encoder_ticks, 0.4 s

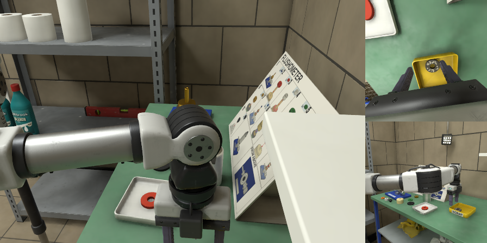R joints 68 95 -90 86 -85 90 -72, 766 -241 64, 2 0 -100, 100 0 2, 68. Torso joints 568. Base. Camera 786 -557 477, -10 88 -47, 99 11 -1
2817,3132,1024,3022,1078,3067,1232,68,568,0,0,2048

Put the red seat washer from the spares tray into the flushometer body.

2859,3143,1048,3228,1093,3072,1398,68,568,0,0,2048
